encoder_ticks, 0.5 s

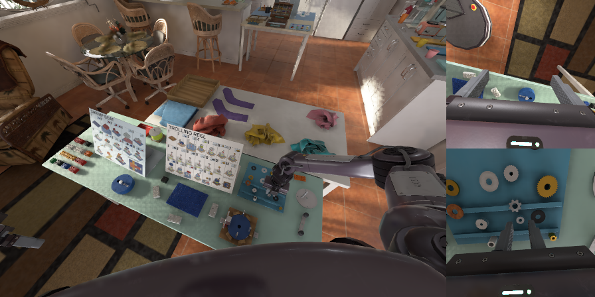R joints 59 50 -107 81 -46 -14 -32, 408 -304 55, 0 0 -100, -50 -87 0, 26. L joints 55 112 -68 112 -75 8 74, 279 533 356, 0 0 -100, 34 94 0, 110. Torso joints 927. Base. Camera 129 -10 851, 60 -9 -79, -15 -99 0
2715,2614,832,2967,1526,1893,1689,26,2672,3322,1279,3322,1192,2134,2887,110,927,0,0,2048

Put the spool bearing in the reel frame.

2699,2592,828,2931,1545,1900,1674,26,2672,3322,1280,3321,1191,2134,2887,110,927,0,0,2048
